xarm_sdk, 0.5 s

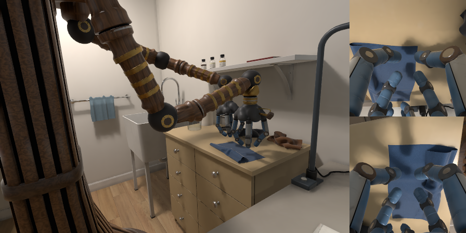R 665 -272 208, 0 3 -100, -57 82 2, 40, tips 0 -29 179, 29 0 178, 0 30 179, -29 0 179. L 726 -108 204, -3 -15 -99, 82 57 -11, 40, tips 0 30 179, 29 0 179, 0 -29 179, -29 0 179. Base. Camera 0 -781 494, 48 86 -18, 86 -50 -7
right.set_servo_cartesian([664.6, -271.7, 207.7, 178.8, 0.9, -145.5])
right.set_gripper_position(173)
right.move_thumb(0.0, -29.5, 178.8)
right.move_index(29.4, 0.4, 178.5)
right.move_middle(0.4, 29.8, 178.6)
right.move_ring(-29.4, -0.3, 178.8)
left.set_servo_cartesian([725.8, -107.9, 204.5, -173.8, 6.0, 125.5])
left.set_gripper_position(172)
left.move_thumb(0.0, 29.8, 178.7)
left.move_index(29.2, 0.1, 178.9)
left.move_middle(-0.2, -29.3, 178.6)
left.move_ring(-29.3, 0.2, 178.9)
base.move(0.0, 0.0, 0.0)

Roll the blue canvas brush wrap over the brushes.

right.set_servo_cartesian([683.6, -291.3, 196.5, 178.6, 1.5, -146.9])
right.move_thumb(0.0, -29.3, 179.2)
right.move_index(29.8, 0.4, 178.7)
right.move_middle(0.4, 30.2, 178.8)
right.move_ring(-29.5, -0.3, 178.8)
left.set_servo_cartesian([724.5, -127.7, 195.6, -178.0, 1.8, 122.9])
left.set_gripper_position(174)
left.move_thumb(0.0, 29.9, 178.7)
left.move_index(29.3, 0.1, 178.7)
left.move_middle(-0.2, -29.7, 178.8)
left.move_ring(-29.3, 0.2, 178.7)
base.move(0.2, -0.1, 0.0)
